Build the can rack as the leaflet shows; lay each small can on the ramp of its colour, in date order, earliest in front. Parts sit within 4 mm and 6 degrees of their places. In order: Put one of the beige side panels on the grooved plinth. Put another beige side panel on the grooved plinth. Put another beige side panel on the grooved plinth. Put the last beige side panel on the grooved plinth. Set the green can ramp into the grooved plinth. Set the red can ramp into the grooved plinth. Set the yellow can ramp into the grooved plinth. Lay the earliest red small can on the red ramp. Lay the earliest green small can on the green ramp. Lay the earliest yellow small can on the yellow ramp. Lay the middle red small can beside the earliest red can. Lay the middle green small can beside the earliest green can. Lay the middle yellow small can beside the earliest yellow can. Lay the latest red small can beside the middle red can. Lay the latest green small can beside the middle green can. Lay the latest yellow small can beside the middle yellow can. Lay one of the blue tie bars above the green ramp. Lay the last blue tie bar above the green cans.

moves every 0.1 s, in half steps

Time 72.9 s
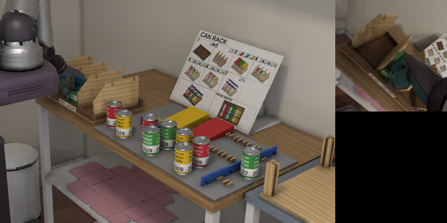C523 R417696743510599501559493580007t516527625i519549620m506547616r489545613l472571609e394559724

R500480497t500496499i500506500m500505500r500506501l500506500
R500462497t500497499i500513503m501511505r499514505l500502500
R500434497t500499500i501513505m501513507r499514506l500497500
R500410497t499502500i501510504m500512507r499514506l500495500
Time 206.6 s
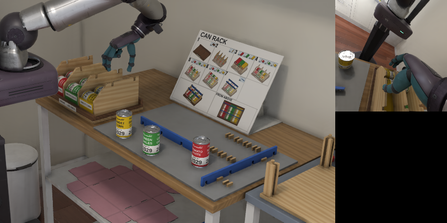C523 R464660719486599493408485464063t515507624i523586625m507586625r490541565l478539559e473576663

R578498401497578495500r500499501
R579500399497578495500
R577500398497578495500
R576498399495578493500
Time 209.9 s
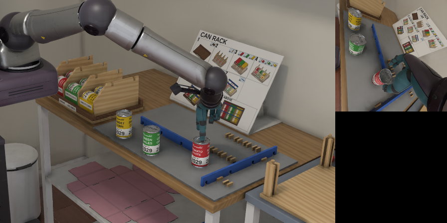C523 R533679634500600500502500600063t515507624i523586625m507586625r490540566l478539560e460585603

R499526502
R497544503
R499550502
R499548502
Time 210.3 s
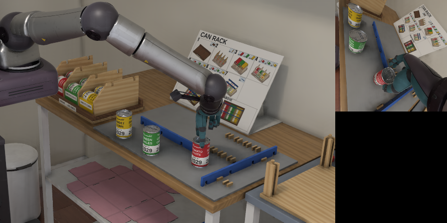C523 R534685634500600500502500600063t515507624i523586625m507586625r490540566l478539560e461589603

R497540500
R497524500
R497512500
hold
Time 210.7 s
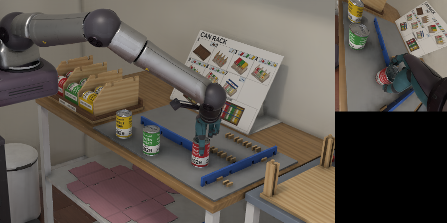C523 R534691634500600500502500600063t515507624i523586625m507586625r490540566l478539560e462593603

hold
hold
Rt500506500i500494500m500494500
Rt500512500i500488500m500488500
Rt500512500i500488500m500488500
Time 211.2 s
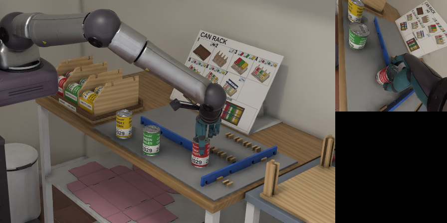C523 R534691634500600500502500600050t515513625i523578626m507578626r490540566l478539560e462593603

Rt500499500
Rt501505499i500499499m500499499r500500499l501500499
Rt501514498i500498499m499498498r500500497l501500497
R497494500t502521497i499497499m499497498
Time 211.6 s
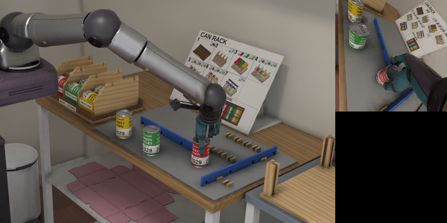C523 R534691634500600500502500600049t515515624i524578625m506578625r490540564l479540558e462593603

R497478500t501517498i499494499m500494498r500500497
R497456503t501517498i499489499m500490498r500500497l501500498
R494430510501498498500t501516498m500489498l501500498e483458496
R488416526503492497500r500500497l500500498e480450496
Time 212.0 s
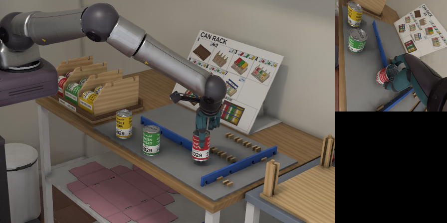C523 R533683635500600500501500600047t515515624i524577625m506577625r490540561l479540555e461589603

R477432557505480491500t501518497m500491498l500500498e483456498
R464462591509466487500i499491499m500492498r500501497l500500498e492470506
R457490614512458484500
R455502622513454482500r500501498l500501498
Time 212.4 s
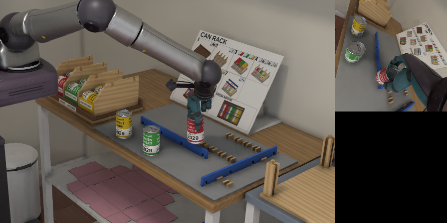C523 R528677651508600506481495598047t515515624i524577625m506577625r490541558l479540553e459583604

R454506624511454481500
R454508624511454481500
R453508626513454482500t500518497r500501499l500501499
R454508624513454482500
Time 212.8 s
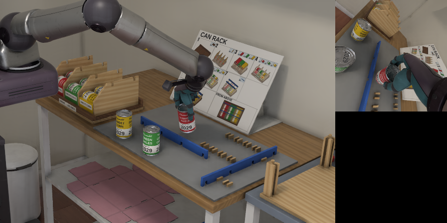C523 R521679672515597516454492589047t515515624i524577625m506577625r490542557l478541551e462583607

R454508624514454481500
R455508622514454481500r499501499
R454508624513454482500
R454508624513454482500
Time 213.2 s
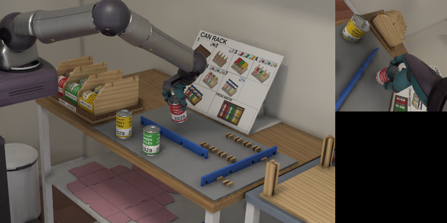C523 R514681695520594529431493572047t515515624i524577625m506577625r490542556l478542551e467587613

R457508624511454481500
R455508622513454479500
R458510619514456481500
R457516608517458480500
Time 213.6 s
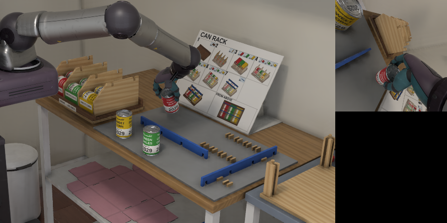C523 R507683716521589541414497550047t515515624i524577625m506577625r490542556l478542551e473592623

R464534567527470478500
R470550522534482479500
R476550482522494487500
R479540463501498498500
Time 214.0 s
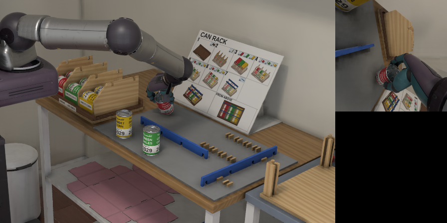C523 R502690721524579556408500540047t514515624i524577625m506577625r490542556l478542551e474603621

R480534462479500509500
R483540464467500514500
R488540474462500517500
R492534482456500520500
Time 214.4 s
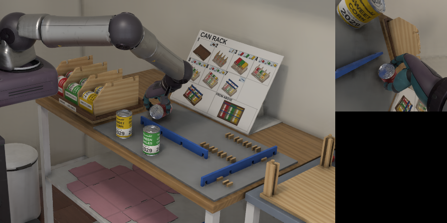C523 R500697715518589541408500540048t513514624i524577626m506577625r490542556l478542551e475600625

R495518493449500522500
R499508502442500524500t503519497m500492499r500501500
R501500508438500526500
R502502510438500526500
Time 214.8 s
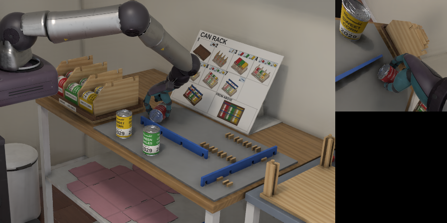C523 R499698714503599510408499540048t513514624i523577626m506578625r490543556l478542551e479596643

R502500510446500522500
R500500506457500516500
R497500503474500509500
hold
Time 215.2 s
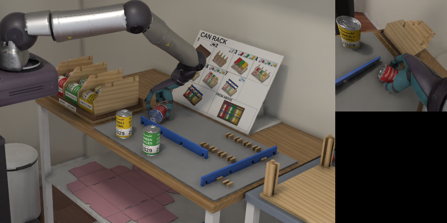C523 R499699714494599487408500540049t514514624i523577626m507578625r490543556l478542551e480598660

Rt504519497
hold
hold
R498482499t503523496i499489498m500490498
